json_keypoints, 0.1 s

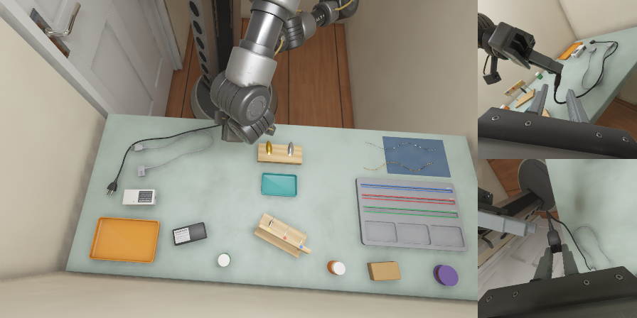R 410 -383 137, -58 8 -81, 60 -62 -50, 19. L 400 -311 128, 35 -91 -23, -68 -7 -73, 36. Camera 692 -581 753, -25 23 -94, 66 75 1
{"right": {"points": [479.9, -393.4, 234.3, 398.1, -371.3, 147.1, 421.4, -395.3, 127.8]}, "left": {"points": [358.2, -202.3, 156.1, 380.6, -313.4, 107.9, 418.8, -309.3, 148.5]}}

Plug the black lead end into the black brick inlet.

{"right": {"points": [480.0, -393.4, 234.4, 403.8, -377.0, 142.6, 415.9, -389.5, 132.4]}, "left": {"points": [362.6, -219.9, 153.7, 387.6, -330.1, 104.4, 425.1, -325.8, 145.7]}}
